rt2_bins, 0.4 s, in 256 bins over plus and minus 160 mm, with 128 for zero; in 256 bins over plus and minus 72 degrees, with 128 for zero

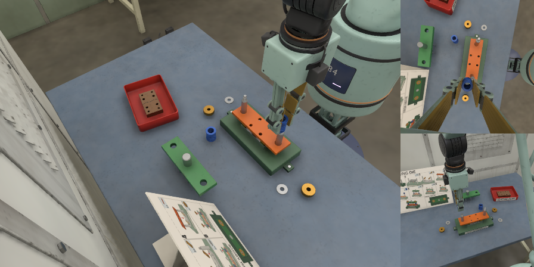R 520 100 193, 2 0 -100, -100 1 -2, 31. Base. Camera 929 376 790, -31 -50 -81, -81 59 -6

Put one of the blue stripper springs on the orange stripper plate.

0 116 126 120 128 128 128 221 128 128 128
